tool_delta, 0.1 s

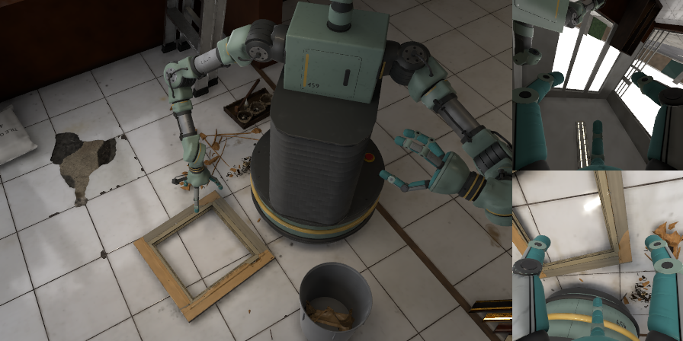R -241 1505 997, 0 100 -9, 12 9 99, 142, tips 0 -82 147, 71 41 147, -71 41 147. L 305 780 626, -83 -4 56, -35 82 -46, 110, tips 0 63 147, 54 -31 147, -54 -31 147. Camera 1713, -1 81 59, 100 1 0

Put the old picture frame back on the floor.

done
